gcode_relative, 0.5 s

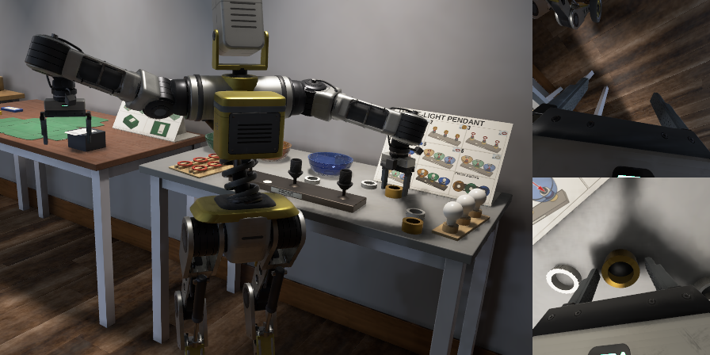R 116 -590 25, 0 0 -100, -94 -34 0, 80. L 250 470 197, 0 0 -100, 0 100 0, 110. Base. Camera -1390 388 599, 90 -30 -30, -30 -95 5

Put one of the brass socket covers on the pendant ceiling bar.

T1 G91 G1 X1.9 Y2.3 Z5.1 A0.0 B0.0 C0.0 S51.0
